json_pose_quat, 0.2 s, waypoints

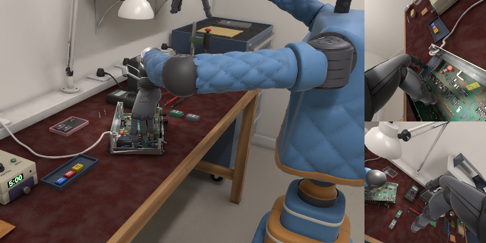R 498 19 375, 0 0 -100, 100 0 0, 96, tips 17 -13 122, 29 106 124, 6 107 125, -18 107 121. L 514 272 46, -5 -16 -99, 25 -96 14, 54, tips 17 1 124, 28 -94 125, 6 -44 75, -13 -40 67. Camera 31 1116 546, 36 -83 -42, -90 -42 7
{"right": {"position": [0.498, 0.019, 0.375], "rotation": [0.000, 0.707, 0.707, -0.002], "gripper": 0.096, "thumb": [0.017, -0.013, 0.122], "index": [0.029, 0.106, 0.124], "middle": [0.006, 0.107, 0.125], "ring": [-0.018, 0.107, 0.121]}, "left": {"position": [0.514, 0.272, 0.046], "rotation": [0.075, 0.989, 0.125, -0.035], "gripper": 0.054, "thumb": [0.017, 0.001, 0.124], "index": [0.028, -0.094, 0.125], "middle": [0.006, -0.044, 0.075], "ring": [-0.013, -0.040, 0.067]}}

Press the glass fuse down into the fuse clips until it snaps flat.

{"right": {"rotation": [0.000, 0.707, 0.707, -0.001]}, "left": {"position": [0.514, 0.271, 0.041], "rotation": [0.081, 0.988, 0.124, -0.032], "thumb": [0.017, 0.000, 0.124], "middle": [0.006, -0.044, 0.074]}}
